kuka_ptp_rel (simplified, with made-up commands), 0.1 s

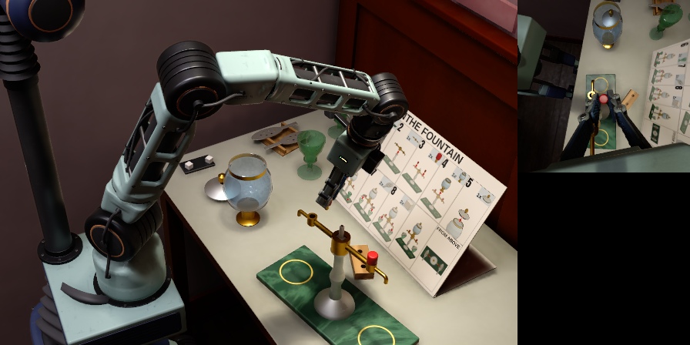R joints 51 20 44 99 2 77 -128, 432 -37 254, -16 30 -94, 87 50 1, 18. Torso joints 282. Base. Camera -152 -1002 1222, 32 71 -63, 91 -41 0

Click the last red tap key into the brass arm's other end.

PTP_REL {A1 1.19, A2 -1.60, A3 0.03, A4 1.54, A5 0.89, A6 -0.07, A7 -1.31}
GRIP(0.0)
